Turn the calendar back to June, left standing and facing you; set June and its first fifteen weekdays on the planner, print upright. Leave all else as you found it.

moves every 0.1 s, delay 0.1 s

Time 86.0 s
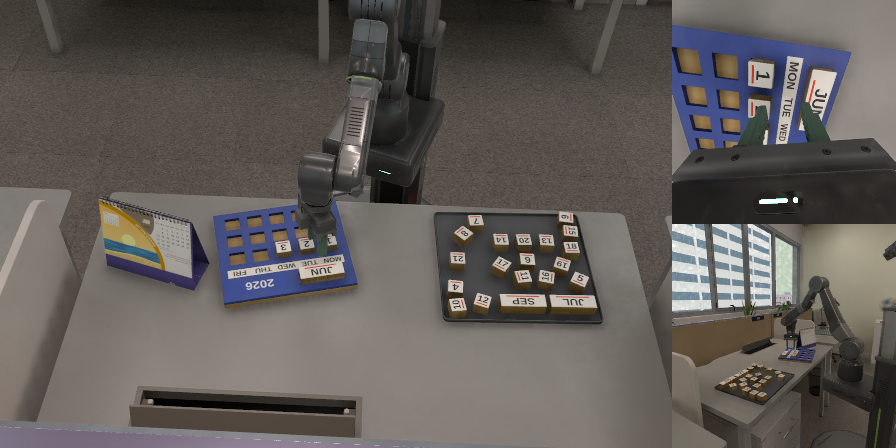C549 R501846533499600500547501412042e527724596

R562499481500474499500
R562501482499473499500
R562502482499473499500
R562503482500474499500
R562504481500475500500
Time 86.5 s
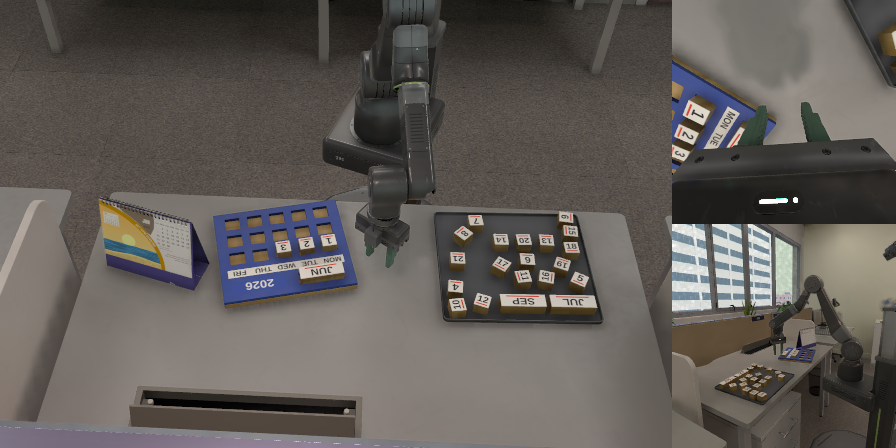C549 R532847525500600500582500442042e540726593

R562505482500476500500
R559506483500478499500
R555508484500481499500
R545509487499486499500
R530510491499491499500
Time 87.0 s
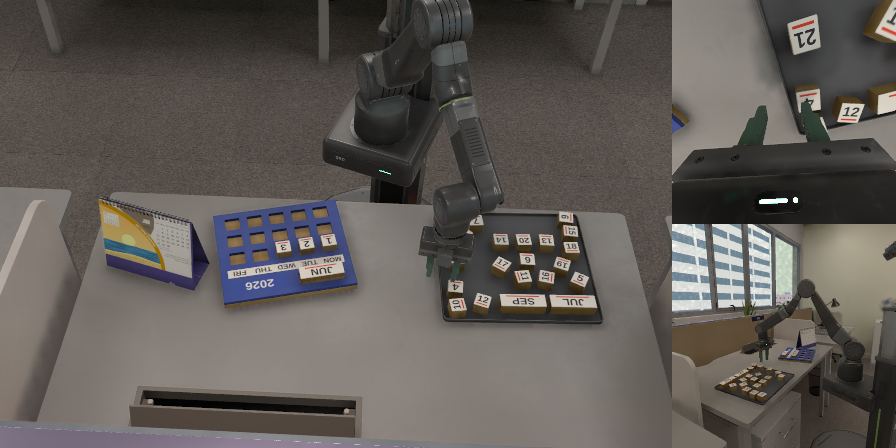C549 R565851516499600501598501480042e557732587

R515507496500495499500
R505503499
hold
hold
hold
hold
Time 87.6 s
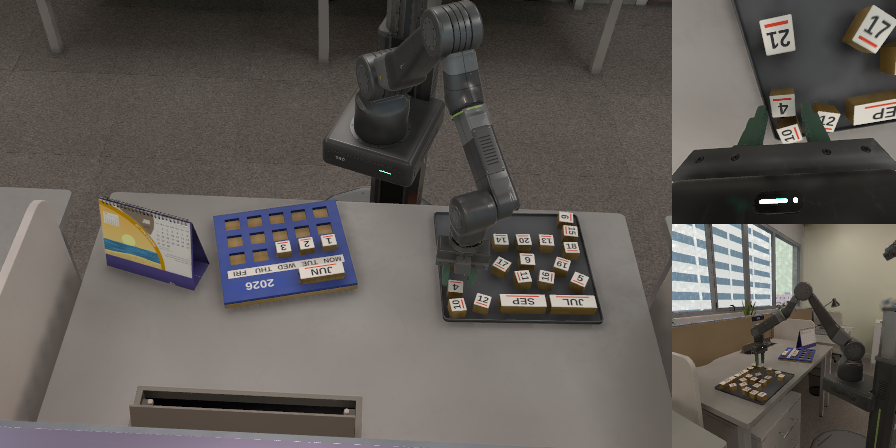C549 R572854514500600500599500486042e562736585

R499498502
R498498502
hold
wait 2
R500507502
R500514502
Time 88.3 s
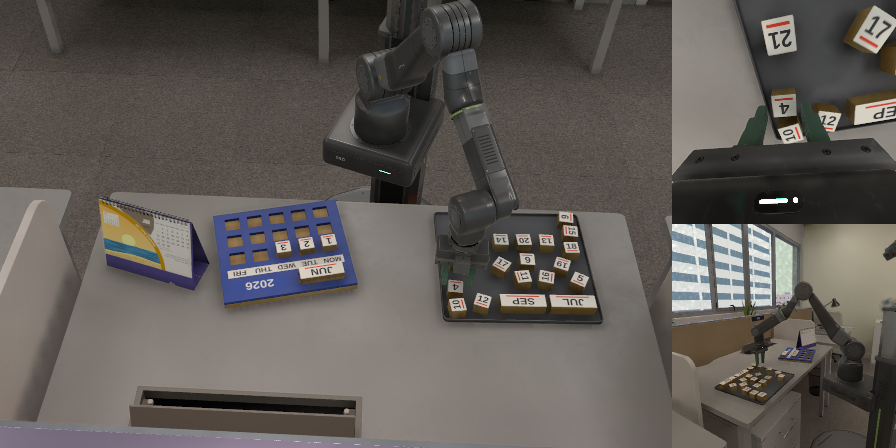C549 R571854514500600500599500486042e562736584

R499513501
R499507501499500500460
R499502502499500500460
R500499501500500500460
hold
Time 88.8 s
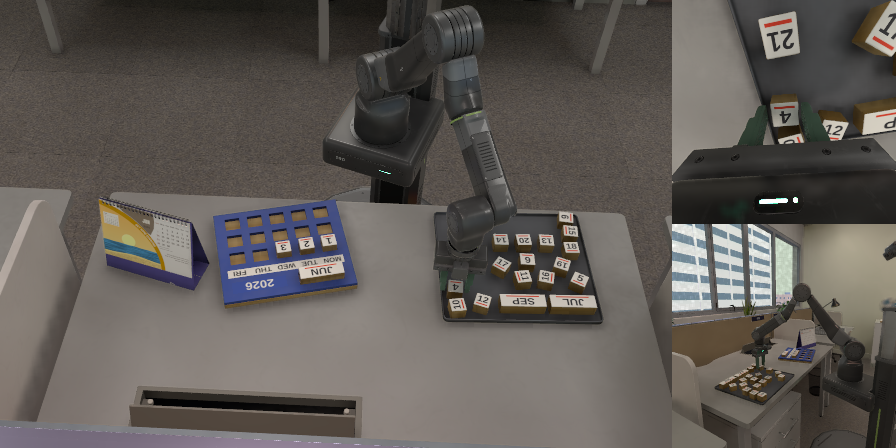C549 R571859514500600500599500486033e562738583

R500499501500500500467
hold
R500498501
R500490501
R497480502
R483472506499499500500
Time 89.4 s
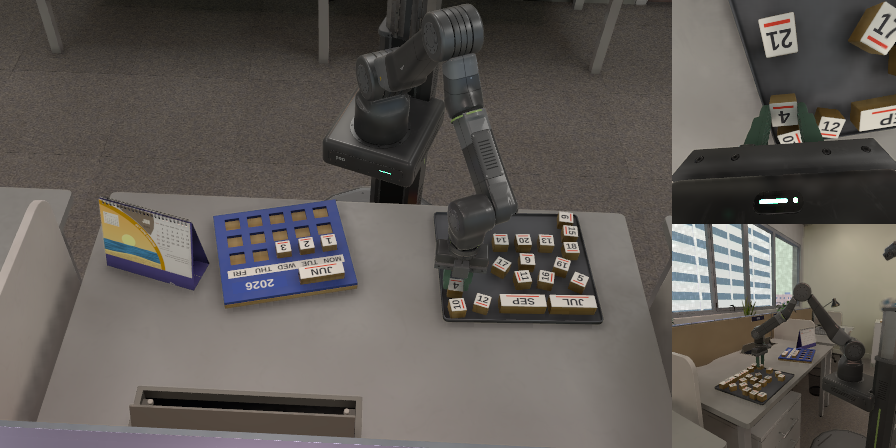C549 R571856514500600500599500486032e562737584

R467469509499498500500
R451476513499497499500
R441486516499495499500
R437492517499495499500
R437494518499495500500
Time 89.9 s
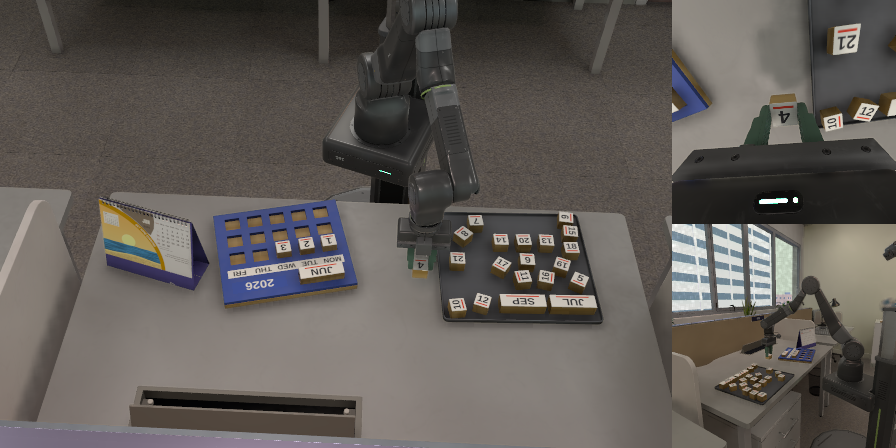C549 R547844520502600498600498492032e550727592

R437496518499494500500
R437497517499493499500
R436499517499494499500
R436500517498494499500
R437500517498494499500
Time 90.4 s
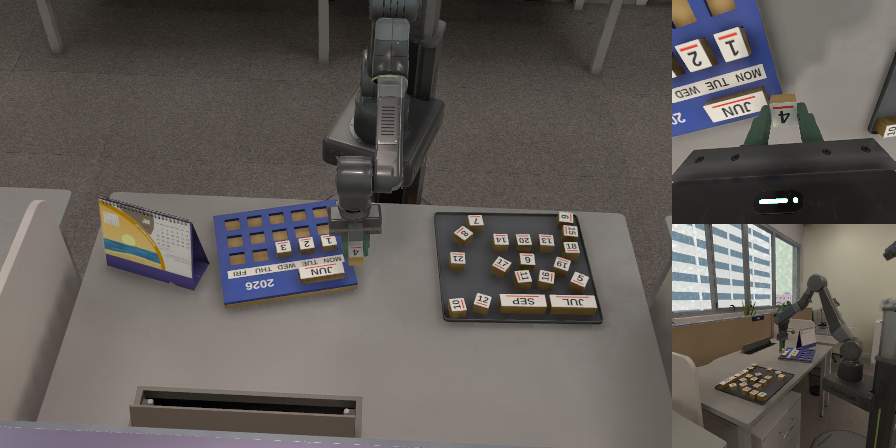C549 R512843527505600496600495504032e533724596

R437501517499494499500
R437502517499494499500
R438504517499494500500
R441506517499495500500
R447507515499496500500
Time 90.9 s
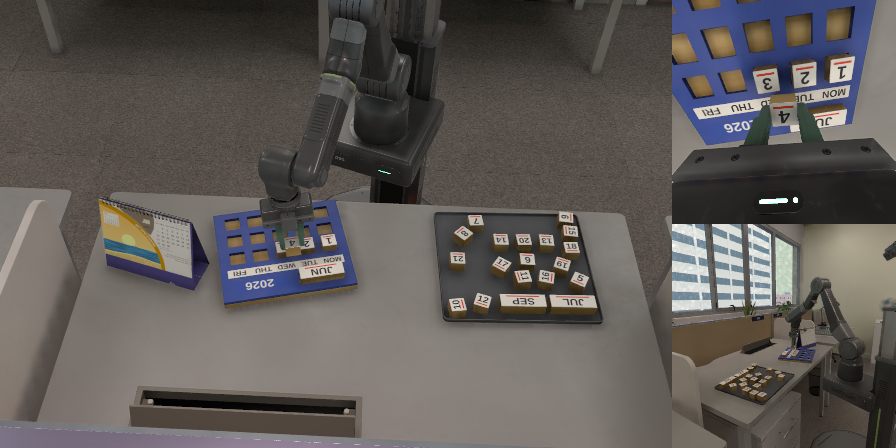C549 R477845535508600494599493516032e515726597

R462509511
R477509506500499500500
R490505503
hold
hold
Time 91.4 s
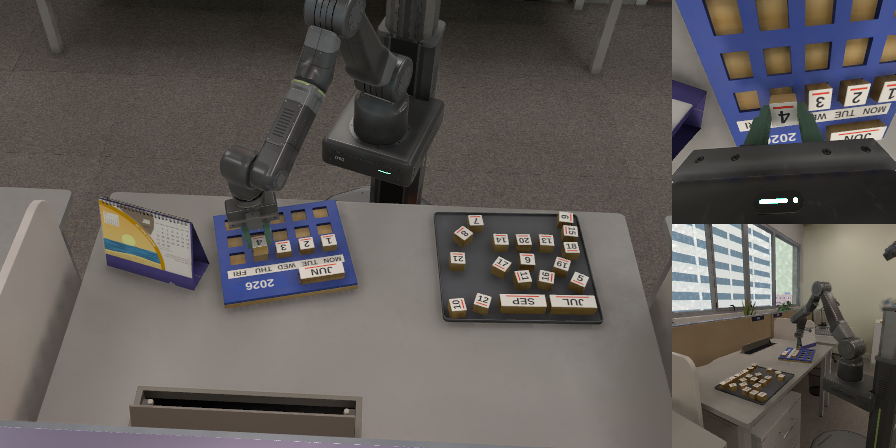C549 R461849539509599494598492519032e504730595

hold
R501500500
hold
R502500500
R502500500
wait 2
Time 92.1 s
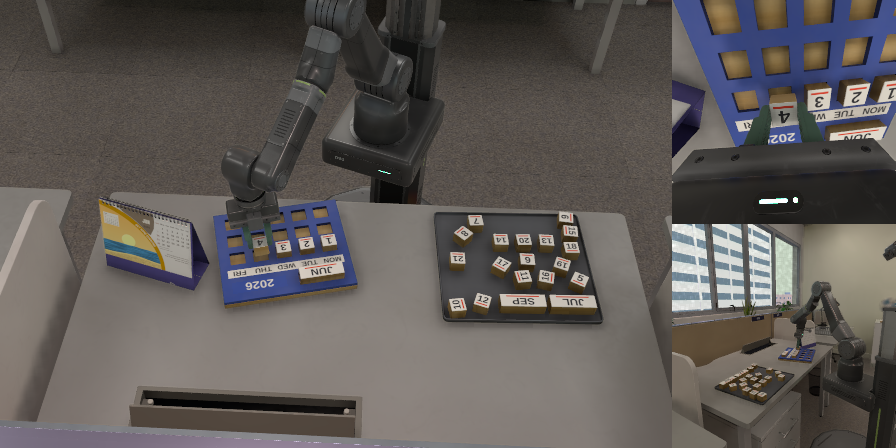C549 R462849538509599494598492519032e504730595

R500506501
R500513501
R500512501
R500506501
R499502502
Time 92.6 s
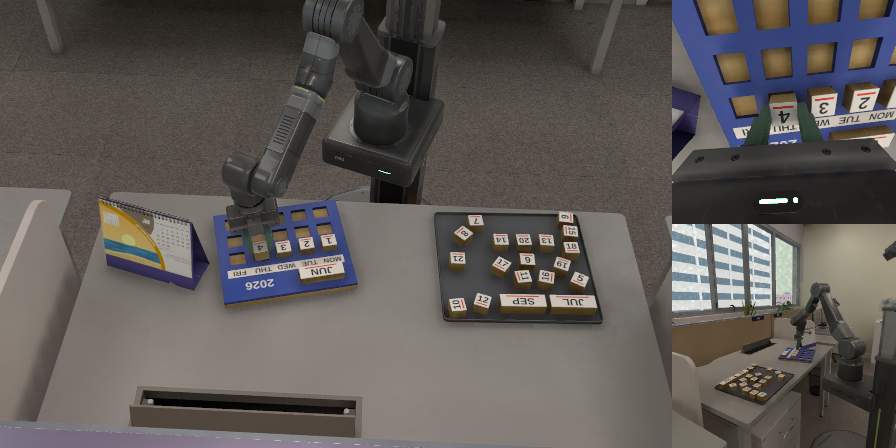C549 R462853538509599494598492519032e503732593

R498501503500500501500
R499505502503500505500
R502507500506500508510
R502505500505500506505
hold
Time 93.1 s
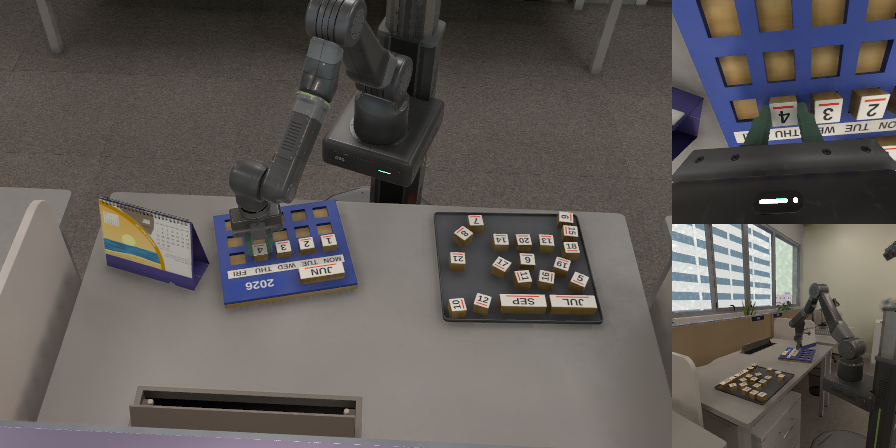C549 R461856539501600499598499519032e504733591

hold
hold
hold
R501498501
R502490500
R506481499500499500500
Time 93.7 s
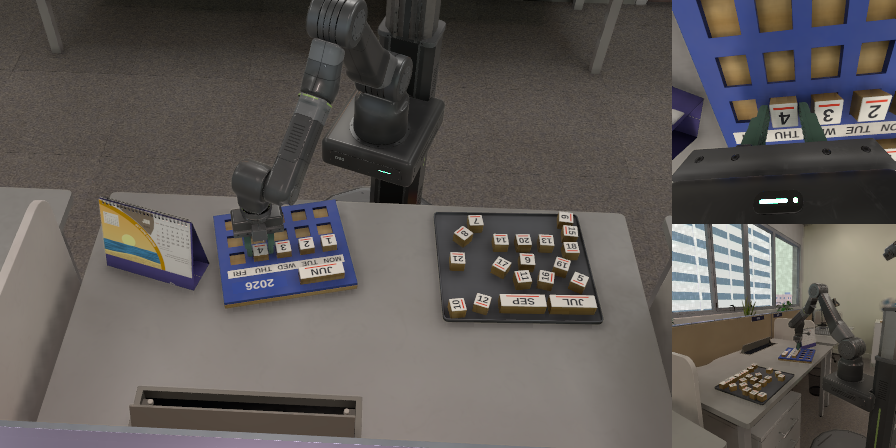C549 R461856539500600500598500518037e505733590

R526480497500497500500
R549484494500495500505
R563488492500494500500
R566492491500493500500
R567496491500492500500
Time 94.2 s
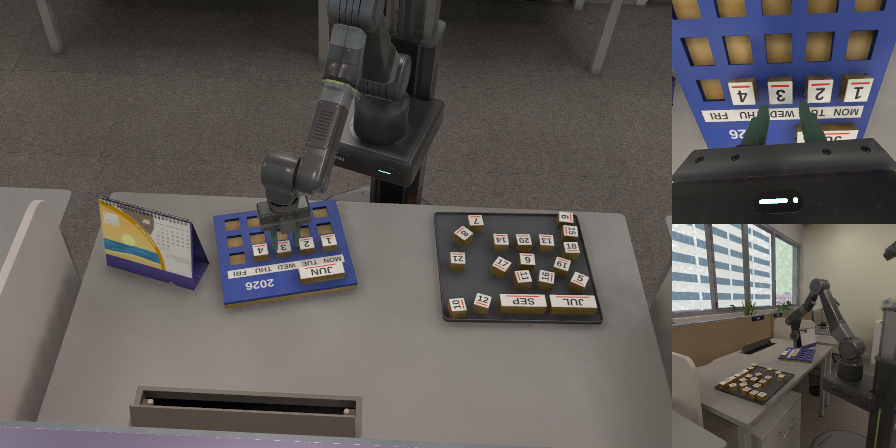C549 R484847536500600500596500526037e521725596

R567497491500491500500
R567498491500491500500
R567498491500490499500
R567499491500490499500
R567499491500490499500
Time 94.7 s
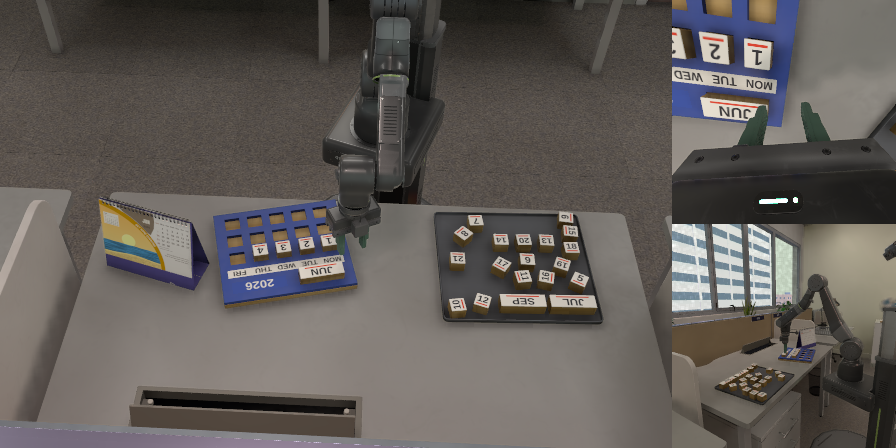C549 R517846533499600500591501541042e535723597

R567500491499489499500
R567500491499489499500
R567500491500489499500
R567501490500489500500
R567502490500490500500
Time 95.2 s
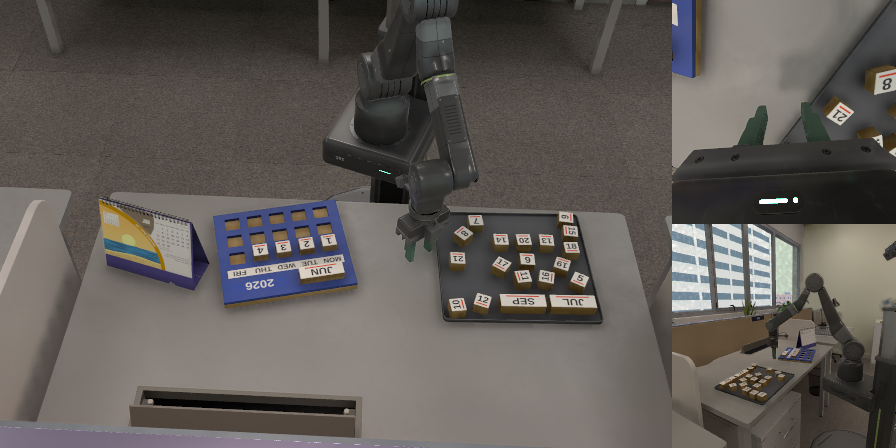C549 R555846529500600500581500559042e552725597

R566502491500490499500
R566502491500490499500
R566502491500490499500
R566503491500490499500
R566503491500491499500
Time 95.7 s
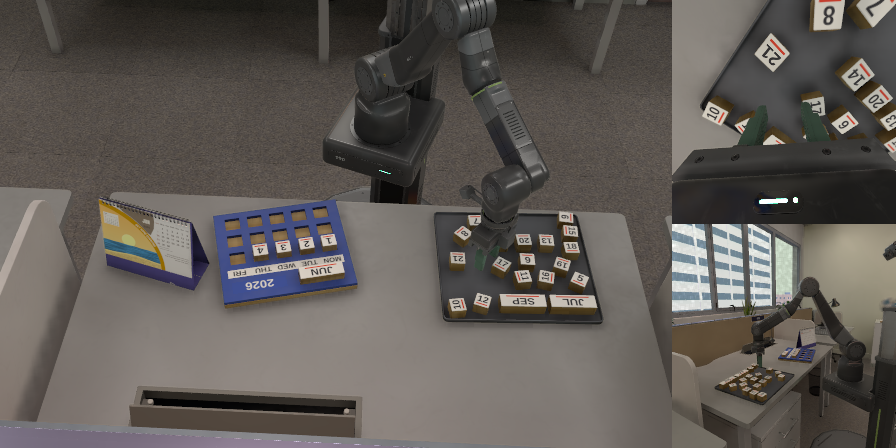C549 R592848525499600500568500573042e570732594

R566504491499491499500
R565505491499492499500
R563505491500493499500
R558506492500494499500
R542507495500496500500
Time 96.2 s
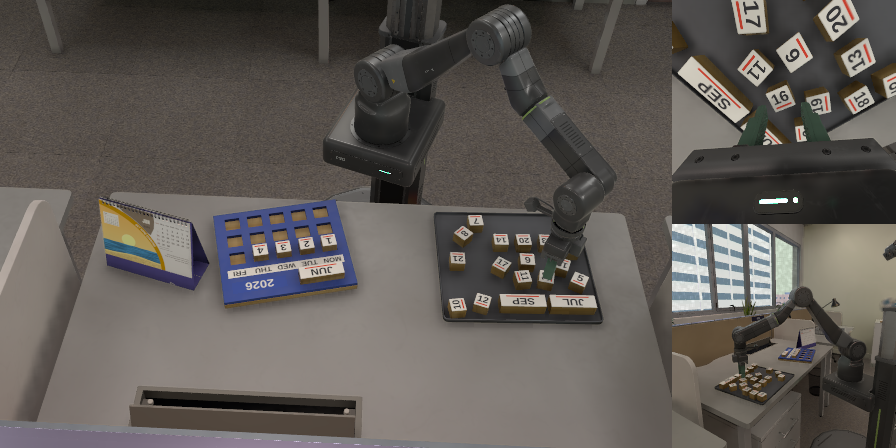C549 R629850520500600500555500583042e589745591

R525507497500497500500
R511504498
R502501500499500499500
hold
hold
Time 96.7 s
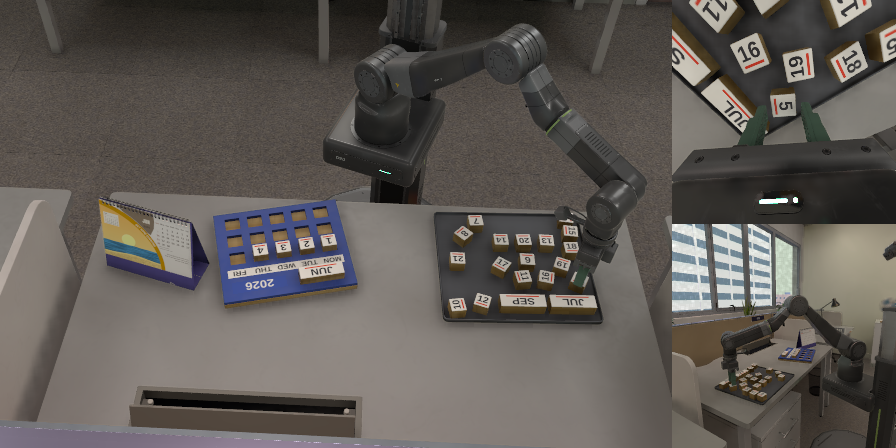C549 R642854519500600500551500586042e597753589

hold
hold
hold
R498498501
hold
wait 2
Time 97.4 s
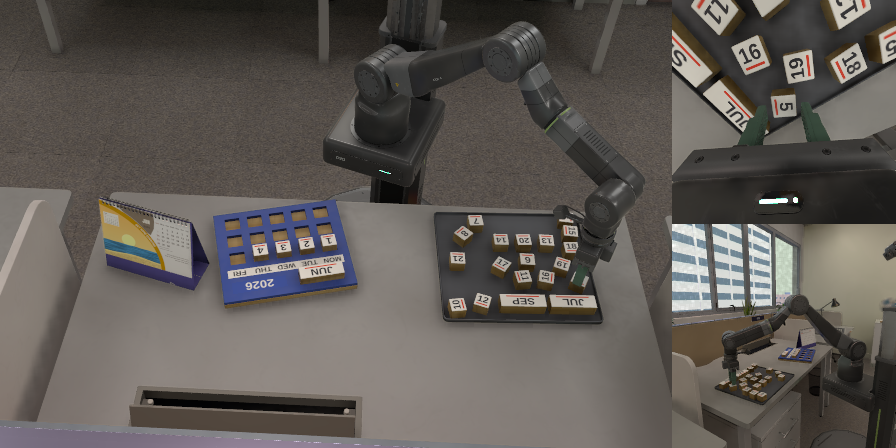C549 R642853519500600500551500586042e597753589

R499507501
R499514501
R499513500
R499507500500500500460
R499502501500500500460
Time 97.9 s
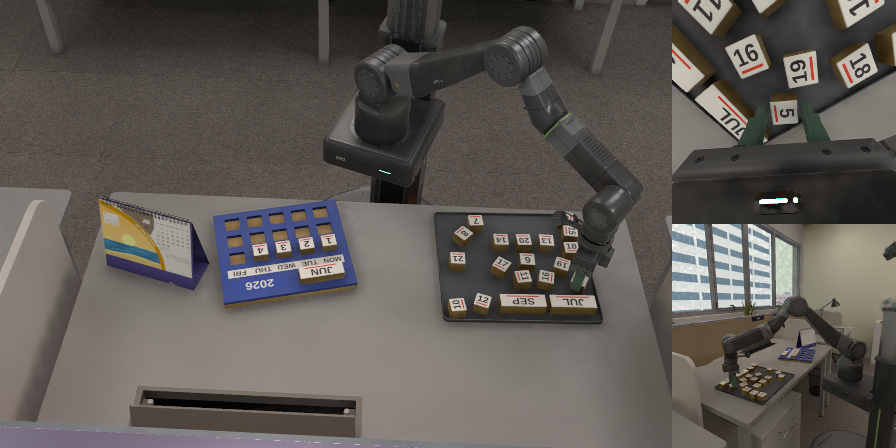C549 R641858519500600500551500586042e597755588

R499500501500500500460
hold
R500499501500500500490
R500499501500500500490
R500498501500500500490
R499489501
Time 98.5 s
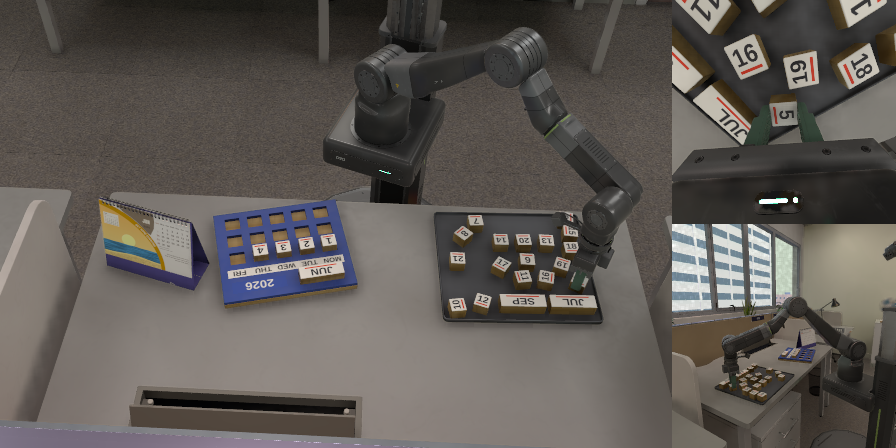C549 R642858519500600500551500586032e598755588

R496479501
R480473503500505499500
R461472506500511499500
R446479508500515499500
R437488508500518500500
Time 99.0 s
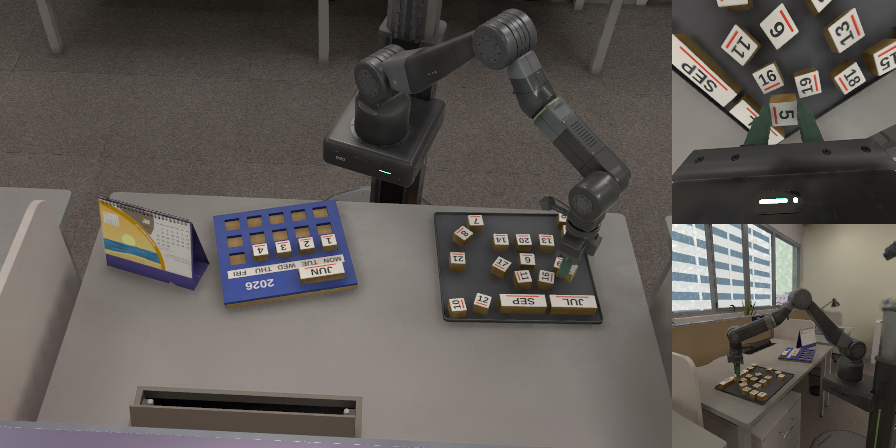C549 R630847520501600500561500580032e591746591

R433493509501520500500
R432494509500522499500
R432495509500524499500
R433495509500525500500
R433497509500526500500
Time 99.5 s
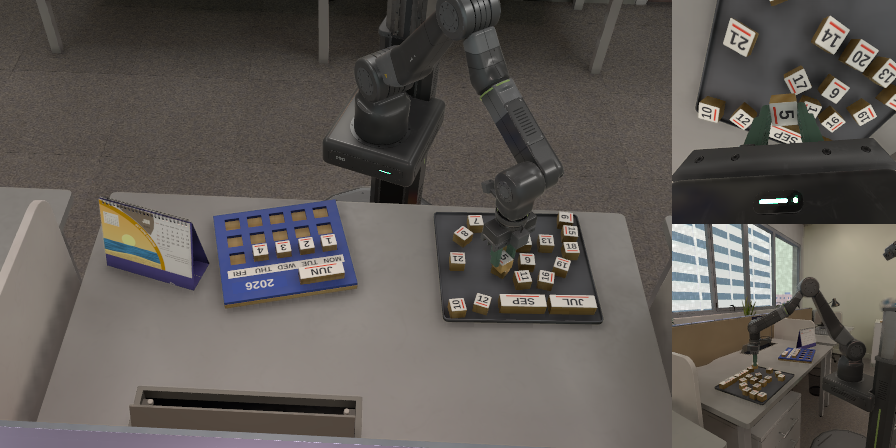C549 R593844523503600499588498548032e570731595

R433497509500527500500
R433498509499527499500
R433498509499528499500
R432498509499529500500
R432499509499529500500
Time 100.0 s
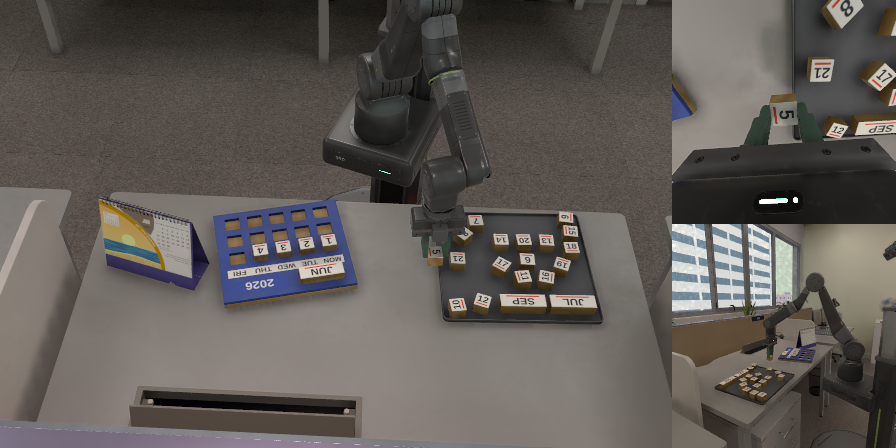C549 R556843526504600497600496497032e552724598

R433499509499528500500
R432500508499528500500
R432500509499528500500
R432500509499528501500
R432500508499527501500
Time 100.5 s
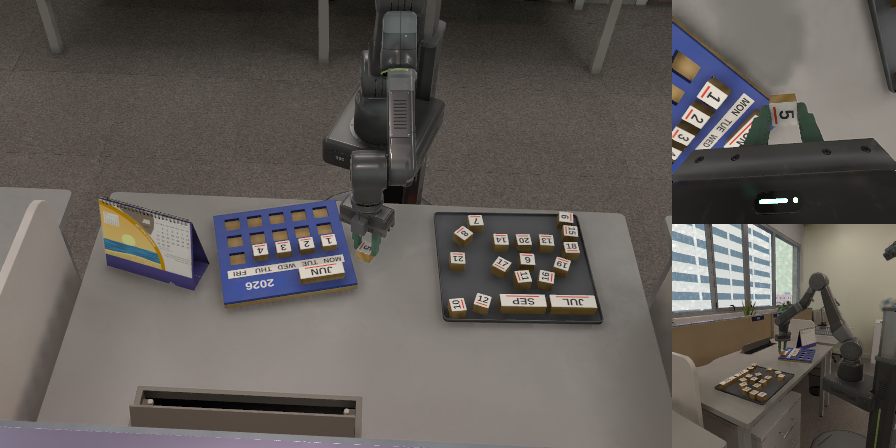C549 R518843530502600493584494446032e536722600

R432501508499526501500
R432501508499525501500
R432502508499524501500
R432503508499523501500
R433504509499521501500
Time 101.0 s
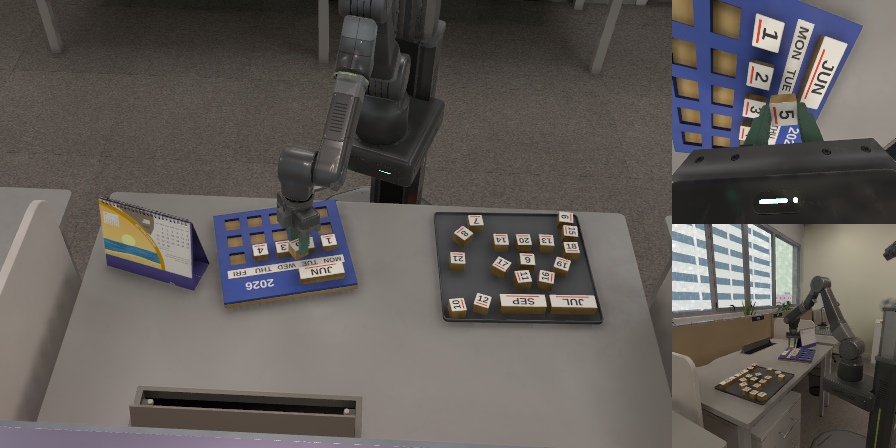C549 R476845533498600492544493411032e516725597

R436505509499519501500
R441506508499516501500
R456507506499511501500
R474507503500507501500
R489504501
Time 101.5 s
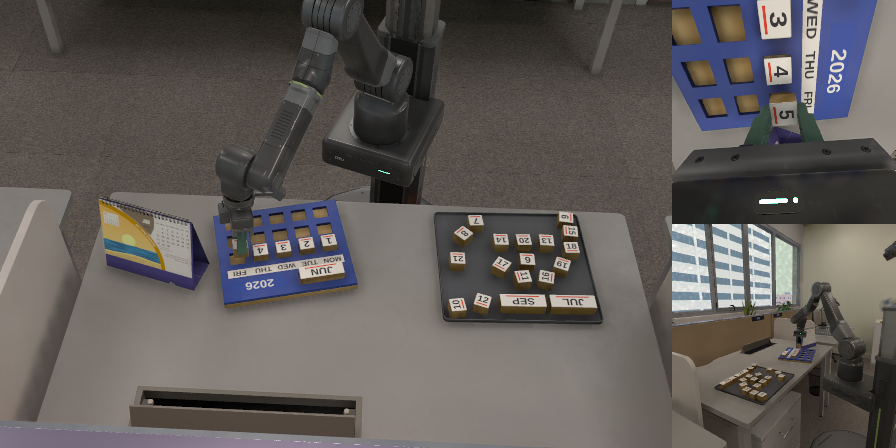C549 R450848536495599491520492402032e503731594

hold
hold
hold
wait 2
R502500501
hold
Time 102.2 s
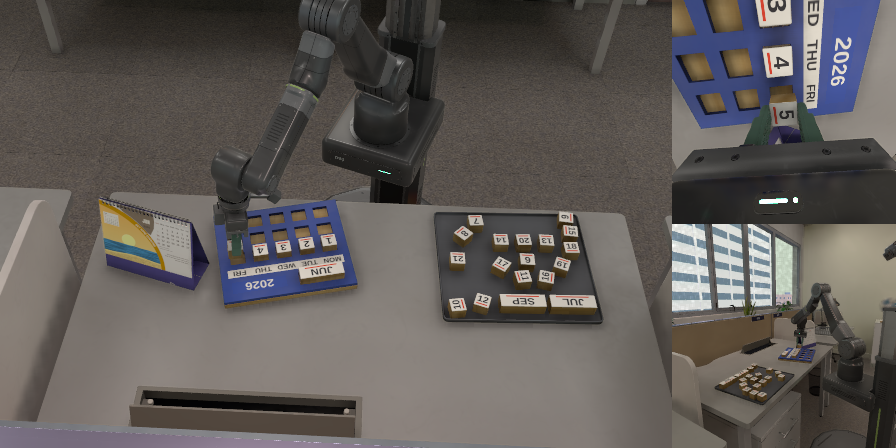C549 R448849536494599492519493402032e501732593

hold
hold
R502505500
R503511500499500501500
R502511501
R501506501
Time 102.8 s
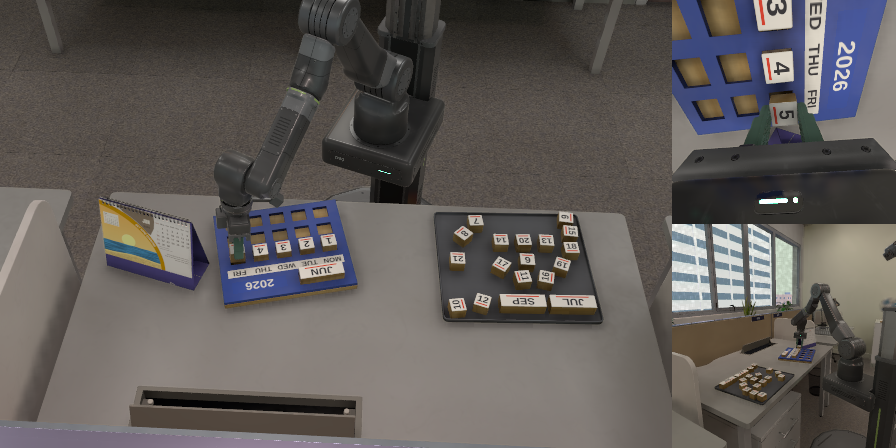C549 R449852536494599491519492402032e501733592

R502502503
R503501504501500499500
R502504503505500496500
R501507501509500493510
R501506500507500494505
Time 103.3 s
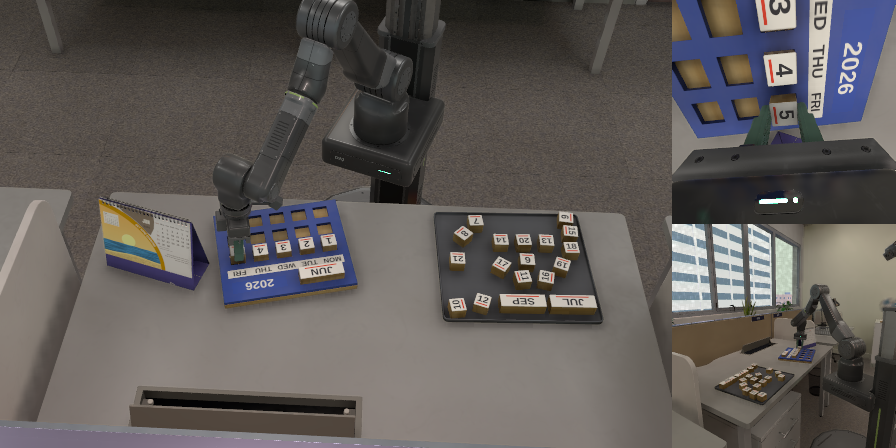C549 R449855536498600497519498402032e499736589

R502503501
hold
hold
R501499500
R501497500
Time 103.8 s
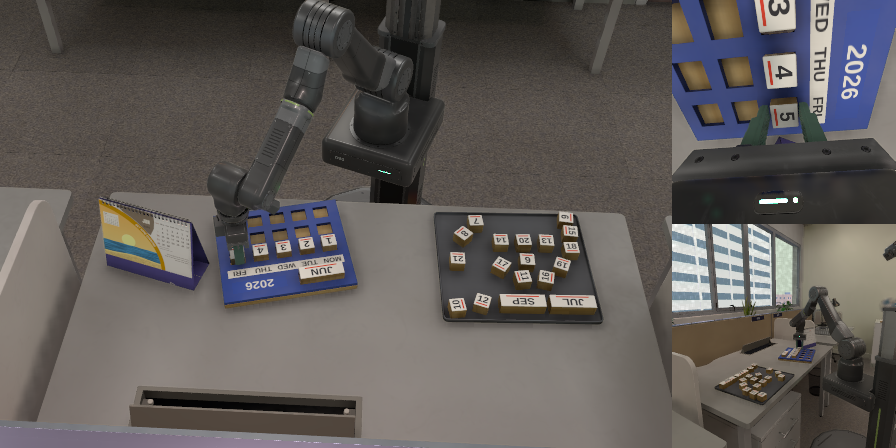C549 R449856536500600500519500402037e498738588

R501490501
R505481501
R525479503500498500500
R547482505500495500505
R560488506500494501500
